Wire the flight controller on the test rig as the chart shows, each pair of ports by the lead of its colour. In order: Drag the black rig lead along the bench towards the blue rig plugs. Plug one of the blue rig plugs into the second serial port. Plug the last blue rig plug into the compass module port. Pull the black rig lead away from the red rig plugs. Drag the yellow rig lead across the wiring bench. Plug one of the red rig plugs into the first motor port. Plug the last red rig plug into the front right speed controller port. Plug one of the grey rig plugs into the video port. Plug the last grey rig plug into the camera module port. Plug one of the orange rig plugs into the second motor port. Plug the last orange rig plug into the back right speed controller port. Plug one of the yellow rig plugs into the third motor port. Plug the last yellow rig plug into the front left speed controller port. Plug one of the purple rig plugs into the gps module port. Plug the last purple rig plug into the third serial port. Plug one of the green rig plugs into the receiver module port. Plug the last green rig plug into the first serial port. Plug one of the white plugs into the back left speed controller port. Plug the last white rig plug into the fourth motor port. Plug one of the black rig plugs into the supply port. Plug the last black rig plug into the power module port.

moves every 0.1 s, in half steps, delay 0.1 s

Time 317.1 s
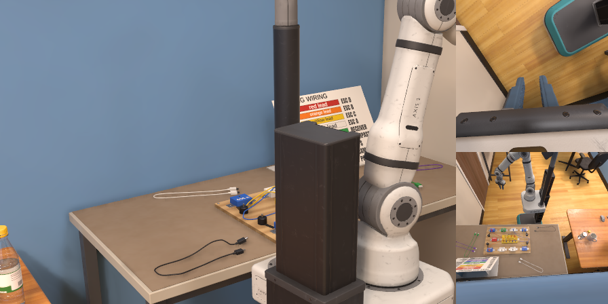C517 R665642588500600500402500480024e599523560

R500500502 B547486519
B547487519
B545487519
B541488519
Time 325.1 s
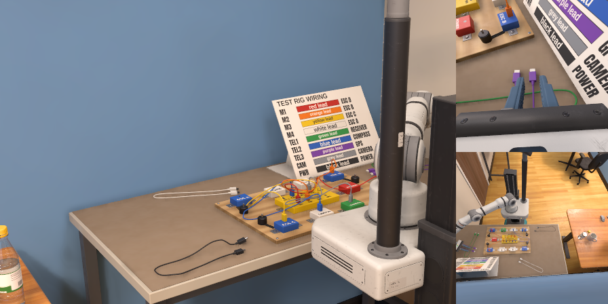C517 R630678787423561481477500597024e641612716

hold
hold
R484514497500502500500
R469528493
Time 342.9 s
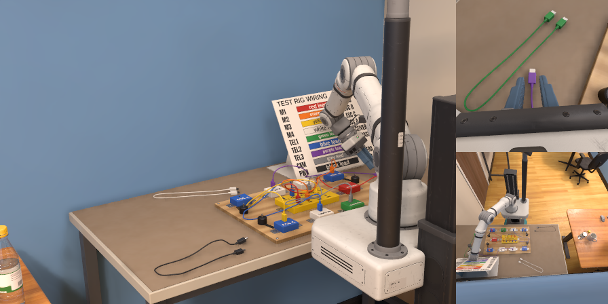C517 R624681775559574469453500412024e595584716

R513530494
R507520495
hold
hold
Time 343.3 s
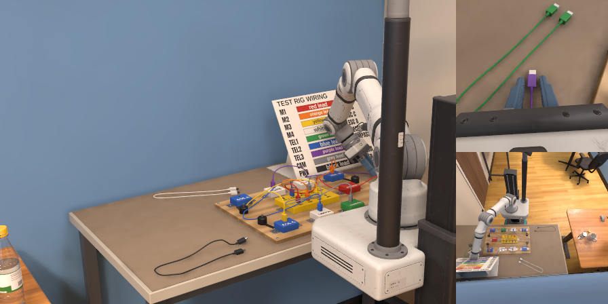C517 R626687774559574469453500412024e597586717

R500502500500500500476
hold
hold
hold
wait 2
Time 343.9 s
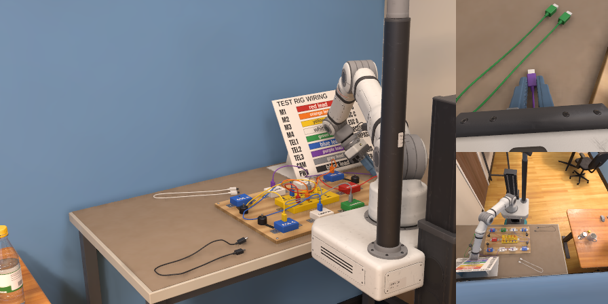C517 R626687773559574468453500412014e596587717

hold
hold
R500472500500498502500
R499440496495498505500
R492408489487494518500
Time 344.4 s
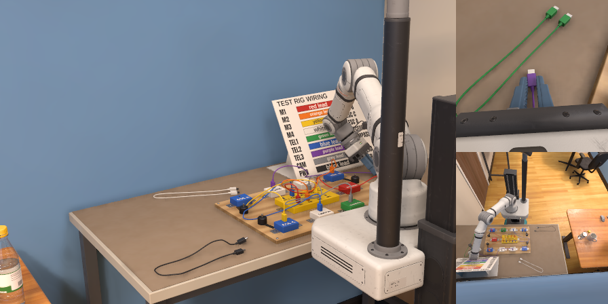C517 R626683774559574469454499411014e597585717

R483398483477490531500
R468394474471486540500
R455400464470484546500
R443416452471484552500
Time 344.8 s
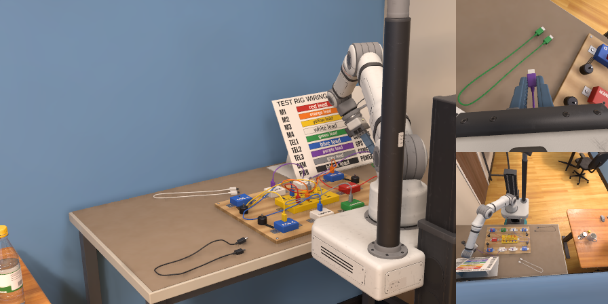C517 R621663770544581461464476410014e599573711

R436436445475484555500
R426458441479482555500
R421472439481482556500
R418484434484482558500
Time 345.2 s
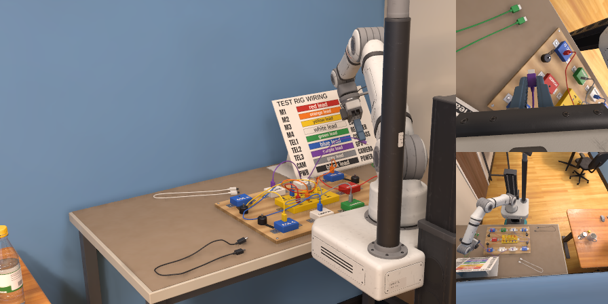C517 R607650759518585451490452413014e600561704

R418494434488484561500
R416498432494486562500
R414502431498486561500
R410502429503486559500
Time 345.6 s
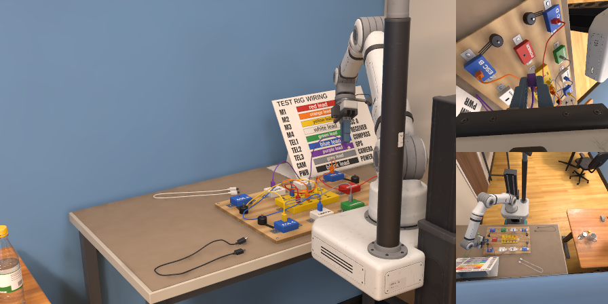C517 R590649745488583446522449417014e600553697

R407504426506488560500
R403506423513492557500
R403510421516494553500
R403520423519496548500
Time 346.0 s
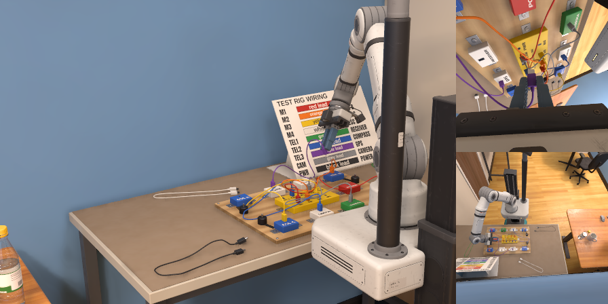C517 R570649730460577450546470416014e599545689

R410534431520498542500
R432554446517500533500
R457570465514500525500
R479574482510500514500
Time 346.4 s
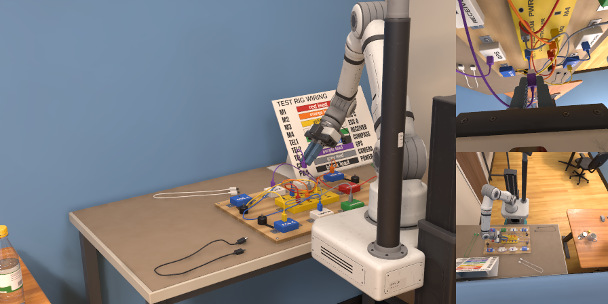C517 R554657718441569459552494415014e596542684

R491562492505502507500
R498536498
R502512500502500500500
hold
